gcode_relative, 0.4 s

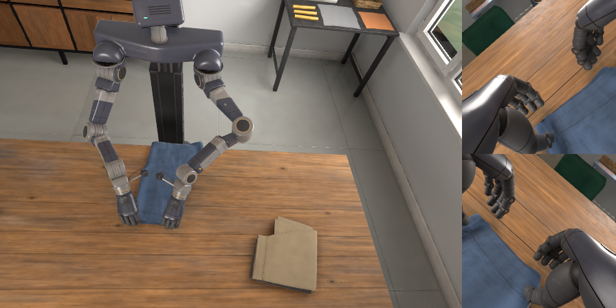R 609 -64 810, -1 14 -99, 97 25 3, 41, tips 15 19 124, 21 75 125, 4 75 126, -13 75 122, -27 78 109. L 621 68 810, -1 -14 -99, -96 26 -3, 42, tips 15 -18 124, 21 -75 125, 4 -75 125, -13 -76 122, -28 -78 110. Base. Camera 1148 185 2044, -58 11 -81, 2 99 12

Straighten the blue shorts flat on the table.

T1 G91 G1 X1.1 Y0.0 Z-13.7 A0.0 B0.0 C0.0 S41.6
T2 G91 G1 X0.3 Y-0.4 Z-13.5 A0.0 B0.0 C0.0 S41.3
